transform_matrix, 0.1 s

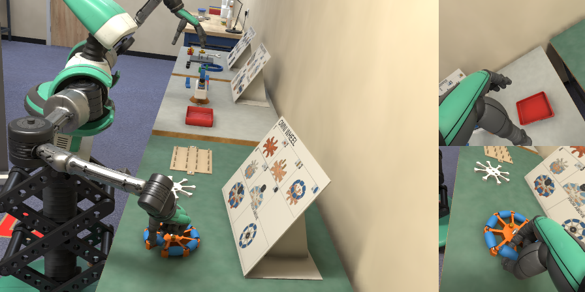R 270 -577 42, -17 15 -97, 66 75 0, 8, tips 16 30 124, 15 61 125, 7 45 63, -10 42 56, -22 42 51. L 420 328 348, 0 0 -100, -100 0 0, 96, tips 15 12 123, 21 -106 124, 4 -106 125, -13 -107 122, -28 -104 102. Base. Camera 171 -1469 663, 22 90 -38, 97 -18 13
right matrix: -0.734 0.659 -0.166 0.270 0.641 0.752 0.150 -0.577 0.224 0.004 -0.975 0.042; gripper: 0.008; thumb: 0.016 0.030 0.124; index: 0.015 0.061 0.125; middle: 0.007 0.045 0.063; ring: -0.010 0.042 0.056; little: -0.022 0.042 0.051
left matrix: 0.000 -1.000 0.000 0.420 -1.000 0.000 0.000 0.328 0.000 0.000 -1.000 0.348; gripper: 0.096; thumb: 0.015 0.012 0.123; index: 0.021 -0.106 0.124; middle: 0.004 -0.106 0.125; ring: -0.013 -0.107 0.122; little: -0.028 -0.104 0.102
base: 0.000 0.000 0.000

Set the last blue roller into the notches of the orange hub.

right matrix: -0.734 0.659 -0.165 0.270 0.642 0.752 0.149 -0.577 0.223 0.003 -0.975 0.040; gripper: 0.000; thumb: 0.017 0.044 0.120; index: 0.018 0.046 0.120; ring: -0.010 0.041 0.057; little: -0.021 0.042 0.051
